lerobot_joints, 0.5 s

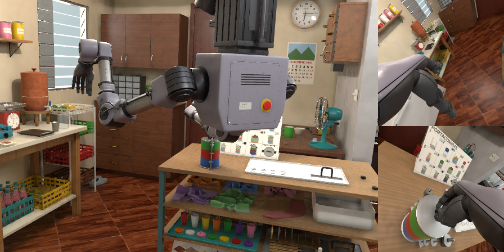R joints 41 -12 64 -49 -95 71, 627 -270 959, 0 -5 -100, 29 -95 5, 10, tips 15 34 124, 22 61 126, 5 58 125, -12 43 55, -28 40 51. L joints 57 26 95 27 -115 3, 592 424 1214, 0 0 -100, -100 0 0, 96, tips 15 12 123, 26 -105 124, 5 -106 125, -16 -106 122, -40 -102 103. Torso joints 789. Base. Camera -1008 723 1357, 87 -45 -18, -45 -89 4
{"right_j1.pos": 41.1, "right_j2.pos": -12.2, "right_j3.pos": 63.9, "right_j4.pos": -48.5, "right_j5.pos": -95.4, "right_j6.pos": 70.7, "right_grip.pos": 10, "right_thumb_x.pos": 15.1, "right_thumb_y.pos": 34.3, "right_thumb_z.pos": 123.7, "right_index_x.pos": 21.7, "right_index_y.pos": 61.0, "right_index_z.pos": 125.8, "right_middle_x.pos": 5.0, "right_middle_y.pos": 57.7, "right_middle_z.pos": 125.5, "right_ring_x.pos": -11.8, "right_ring_y.pos": 43.0, "right_ring_z.pos": 55.2, "right_little_x.pos": -27.8, "right_little_y.pos": 40.3, "right_little_z.pos": 51.1, "left_j1.pos": 56.9, "left_j2.pos": 26.4, "left_j3.pos": 95.2, "left_j4.pos": 27.4, "left_j5.pos": -114.6, "left_j6.pos": 2.5, "left_grip.pos": 100, "left_thumb_x.pos": 15.0, "left_thumb_y.pos": 12.0, "left_thumb_z.pos": 123.1, "left_index_x.pos": 25.9, "left_index_y.pos": -105.4, "left_index_z.pos": 124.4, "left_middle_x.pos": 5.0, "left_middle_y.pos": -106.2, "left_middle_z.pos": 125.3, "left_ring_x.pos": -16.1, "left_ring_y.pos": -106.3, "left_ring_z.pos": 121.7, "left_little_x.pos": -39.7, "left_little_y.pos": -102.0, "left_little_z.pos": 103.2, "t1.pos": 788.7, "forward.pos": 0.0, "left.pos": 0.0, "turn_left.pos": 0.0}

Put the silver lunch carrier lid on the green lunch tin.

{"right_j1.pos": 41.2, "right_j2.pos": -12.2, "right_j3.pos": 63.9, "right_j4.pos": -48.6, "right_j5.pos": -95.5, "right_j6.pos": 70.6, "right_grip.pos": 30, "right_thumb_x.pos": 15.1, "right_thumb_y.pos": 23.2, "right_thumb_z.pos": 124.5, "right_index_x.pos": 22.7, "right_index_y.pos": 67.0, "right_index_z.pos": 124.8, "right_middle_x.pos": 5.0, "right_middle_y.pos": 66.4, "right_middle_z.pos": 125.6, "right_ring_x.pos": -11.6, "right_ring_y.pos": 40.4, "right_ring_z.pos": 64.3, "right_little_x.pos": -27.6, "right_little_y.pos": 38.4, "right_little_z.pos": 58.1, "left_j1.pos": 57.0, "left_j2.pos": 26.4, "left_j3.pos": 95.2, "left_j4.pos": 27.4, "left_j5.pos": -114.6, "left_j6.pos": 2.5, "left_grip.pos": 100, "left_thumb_x.pos": 15.0, "left_thumb_y.pos": 12.0, "left_thumb_z.pos": 123.1, "left_index_x.pos": 25.9, "left_index_y.pos": -105.4, "left_index_z.pos": 124.4, "left_middle_x.pos": 5.0, "left_middle_y.pos": -106.2, "left_middle_z.pos": 125.3, "left_ring_x.pos": -16.1, "left_ring_y.pos": -106.3, "left_ring_z.pos": 121.7, "left_little_x.pos": -39.7, "left_little_y.pos": -102.0, "left_little_z.pos": 103.2, "t1.pos": 788.6, "forward.pos": 0.0, "left.pos": 0.0, "turn_left.pos": 0.0}
